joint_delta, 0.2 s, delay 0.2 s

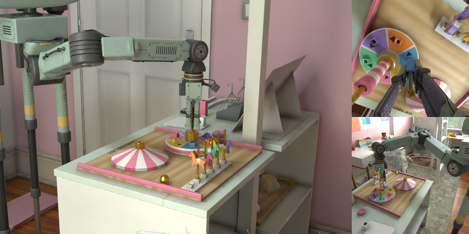R joints 18 108 -93 98 -73 85 36, 667 272 875, 2 -1 -100, 68 -73 2, 13. Torso joints 616. Base. Camera 1714 -915 1364, -66 70 -28, 72 69 1

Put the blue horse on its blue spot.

R500489486507487487504487 B500500500
